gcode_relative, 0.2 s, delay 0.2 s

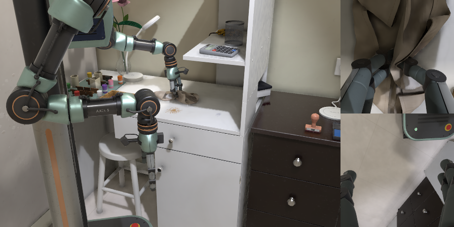R 204 -260 816, 0 0 -100, 0 100 0, 126, tips 0 -75 146, 12 74 147, -12 74 147. L 415 460 770, 16 -10 -98, -53 -85 -1, 0, tips 0 7 146, 12 -4 147, -12 -3 147. Base. Camera 135 -1198 1462, 13 89 -43, 99 -15 -2

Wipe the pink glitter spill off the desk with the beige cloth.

T1 G91 G1 X0.0 Y-0.5 Z-0.2
T2 G91 G1 X22.2 Y-0.6 Z0.3 A0.0 B0.0 C0.0 S0.1
